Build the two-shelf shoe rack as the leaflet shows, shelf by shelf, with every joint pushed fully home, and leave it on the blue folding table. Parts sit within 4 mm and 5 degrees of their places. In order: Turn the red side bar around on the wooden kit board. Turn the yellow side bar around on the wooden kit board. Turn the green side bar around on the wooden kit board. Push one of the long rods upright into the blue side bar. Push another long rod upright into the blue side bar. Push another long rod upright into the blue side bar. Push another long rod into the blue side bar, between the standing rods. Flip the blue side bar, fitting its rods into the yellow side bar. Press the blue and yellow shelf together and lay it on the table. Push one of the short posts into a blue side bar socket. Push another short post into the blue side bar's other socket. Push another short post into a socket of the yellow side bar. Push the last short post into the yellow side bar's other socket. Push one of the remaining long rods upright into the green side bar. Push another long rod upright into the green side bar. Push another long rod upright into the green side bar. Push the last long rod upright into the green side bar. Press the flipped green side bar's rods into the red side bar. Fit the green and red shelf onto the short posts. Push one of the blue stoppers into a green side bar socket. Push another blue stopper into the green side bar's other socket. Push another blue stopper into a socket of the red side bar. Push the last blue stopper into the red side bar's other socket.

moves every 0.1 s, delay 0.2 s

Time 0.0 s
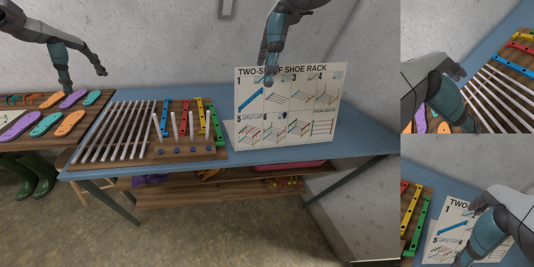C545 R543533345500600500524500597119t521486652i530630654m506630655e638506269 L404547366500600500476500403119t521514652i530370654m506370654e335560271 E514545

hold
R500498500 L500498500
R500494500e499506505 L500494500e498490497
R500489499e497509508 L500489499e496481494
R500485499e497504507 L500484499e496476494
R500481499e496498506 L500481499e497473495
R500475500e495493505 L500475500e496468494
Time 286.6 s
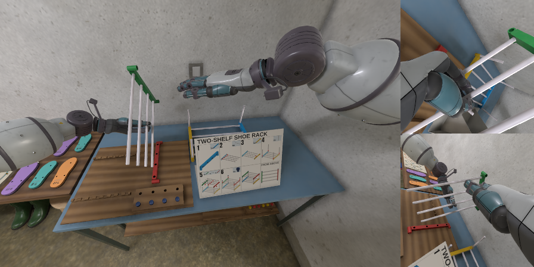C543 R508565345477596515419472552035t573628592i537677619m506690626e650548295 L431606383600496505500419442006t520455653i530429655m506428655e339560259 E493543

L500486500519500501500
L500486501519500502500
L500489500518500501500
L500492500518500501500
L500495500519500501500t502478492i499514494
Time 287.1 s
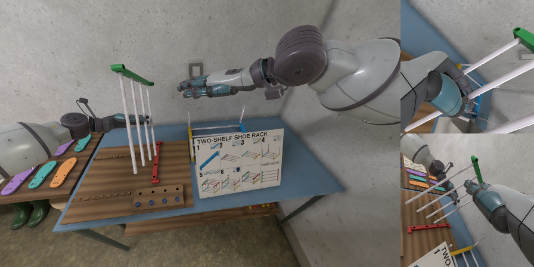C543 R508564345477596515419472552035t573628592i537677619m506690626e650548295 L431598383600499503502444417006t519455653i530430655m506427655e338565254 E493543

L500496500519500501500
L500499499519500501500
L501499500518500501500
L501499500516500500500e511536493
L501499500514500500500e516546492
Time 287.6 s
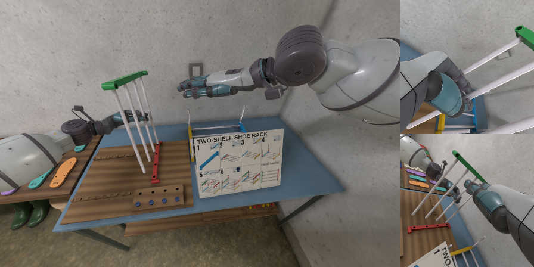C543 R508564345477596515419472552035t573628592i537677619m506690626e650548295 L431597383600501503503476403006t519455653i530430654m506427655e340578249 E493543

L500502500511500500500e517545492
L499504500507500500500e515535494
L499504500504500500500e511523496
L500506500t504478492m501511495e508515498
R497500499 L501507500500500499500e506511499
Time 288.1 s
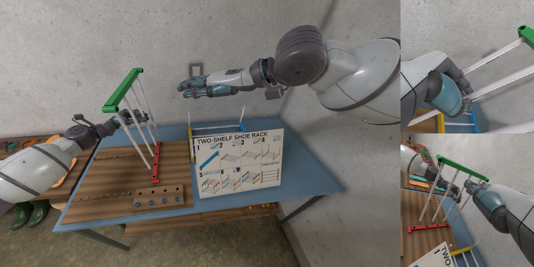C543 R508564345477596515419472552035t573628592i537677619m506690626e650548295 L431598383600502503503494400006t519455653i530430654m506427655e347597246 E493543

R492500499 L501506500e506510499
R482500498 L500506500e506509498
R472500496 L500507500e505509498
R463500495 L500507500e505509499
R457501495 L499507500e505510499
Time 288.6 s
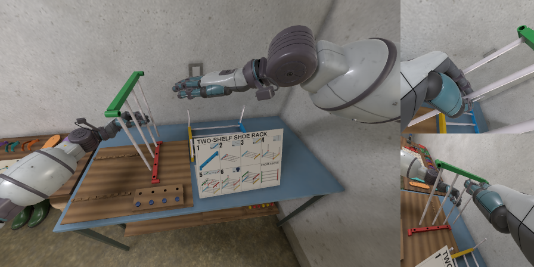C543 R501564344477596515419472552035t573628592i537677619m506690626e644548302 L431602383600502503503494400006t519455653i530430654m506427655e350603245 E493543

R457499495 L499505501e506509499
R461500494 L500507500499500500500e506509499
R470499495 L501504500t505477492i500513495e506508499
R481500497 L501503499e505508498
R491499498
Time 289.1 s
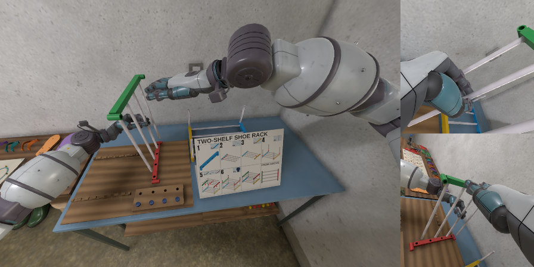C543 R480565341477596515419473552035t573628592i537677619m506690626e626549319 L432605383600501503503493400006t519455653i530430654m506427655e354608244 E493543

hold
L500499500
hold
hold
hold
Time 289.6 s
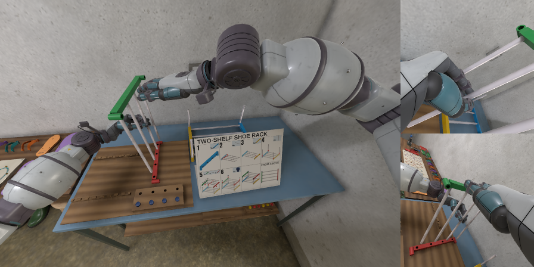C543 R478564341477596515419472552035t573628592i537677619m506690626e624549321 L431605383600501503503493400006t520455653i531430654m506427655e354609244 E493543

hold
R500500500
hold
L501500498500498500500
L502501497500496501500t506477491e500504491
L503502495500494502500e499504488
L503502494500493502500e498502486
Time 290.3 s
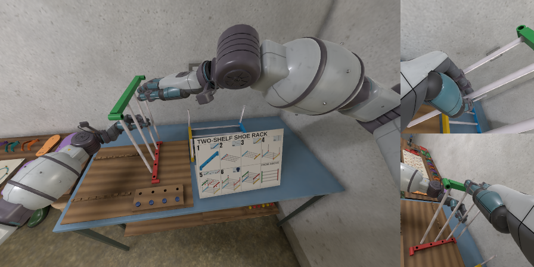C543 R478564341477596515419472552035t573628592i537677619m506690626e624549321 L432606383600502505505493400006t520455653i531430654m506427655e354610242 E493543

L502503495500494501500e499503489
L502506497e503506492
L502509499500499500500e506510496
L500505501e507510497
L500505500e504507498
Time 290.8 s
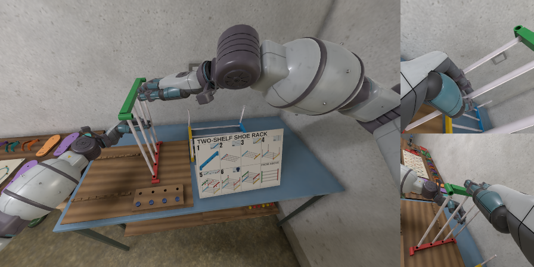C543 R478564341477596515419472552035t573628592i537677619m506690626e624549321 L433608381599504513514494401006t521455653i531430654m506428655e355613237 E493543

Le501502499
hold
hold
hold
L500502500499499501500
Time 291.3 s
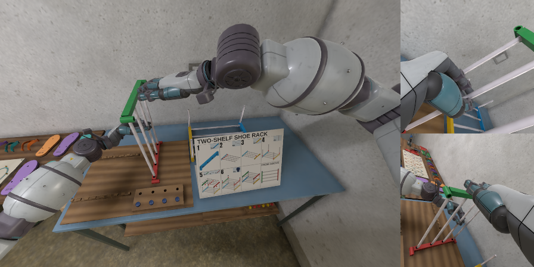C543 R478564341477596515419472552035t573628592i537677619m506690626e624549321 L433609381599504514514494401006t521455653i531430654m506428655e356614237 E493543

L500503500
R500500500 L500504500499500501500
L500504500
hold
hold
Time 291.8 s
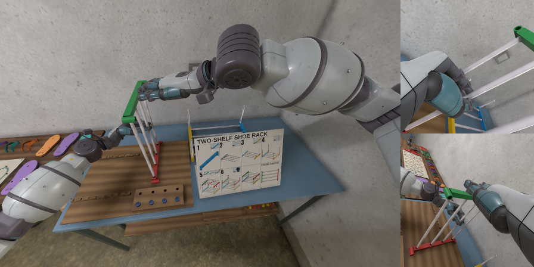C543 R478564341477596515419472552035t573628592i537677619m506690626e624549321 L433611381599505514515493401006t521455653i531430654m506428655e356614237 E493543

hold
hold
L500500500
hold
hold
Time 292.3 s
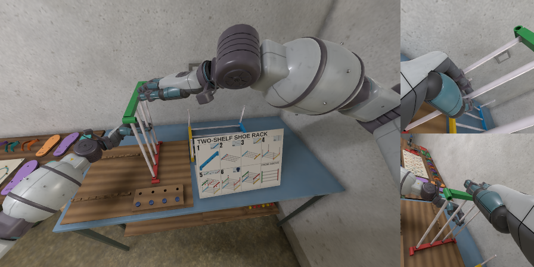C543 R478564341477596515419472552035t573628592i537677619m506690626e624549321 L433611381599506514515493401006t521455653i531430654m506428655e356614237 E493543

hold
hold
L500501500
L500502500
L500503500
L500503500t506477492e507508499
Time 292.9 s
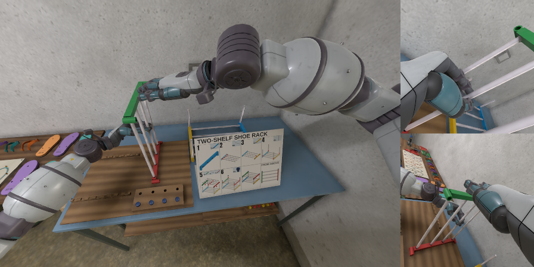C543 R478564341477596515419472552035t573628592i537677619m506690626e624549321 L433612381599506514515493401006t521455653i531430654m506428655e356614237 E493543

L500503500e509511498
L500503500e508509498
Le504505499
L500501500
hold
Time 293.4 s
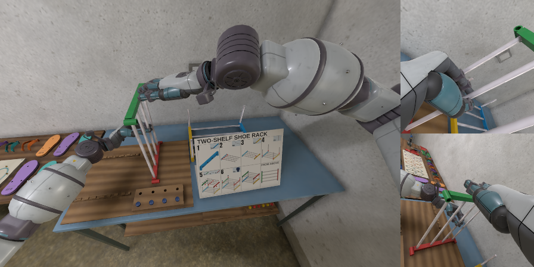C543 R478564341477596515419472552035t573628592i537677619m506690626e624550321 L433613381599506514515493401006t521455653i531430654m506428655e359618236 E493543

hold
hold
hold
R493501506500500501500 L500501499
R484503513501500502500 L500502499
R474505522502500502500e479506514 L500503500
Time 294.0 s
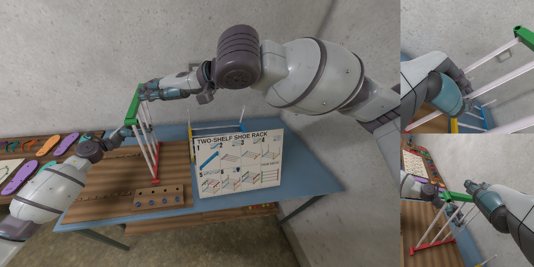C543 R477564342476596515419472552035t573628592i537677619m506690626e623550322 L433614381599506514515493401006t521455653i531430654m506428655e360619236 E493543

R466506529502500503500e472508517 L499503501
R462507532502500504500e469511517 L499504501
R462507532503500504500e468513516 L500504500
R462507531503500505500e468513514 L501502499
R463507531503501505500 L500501499
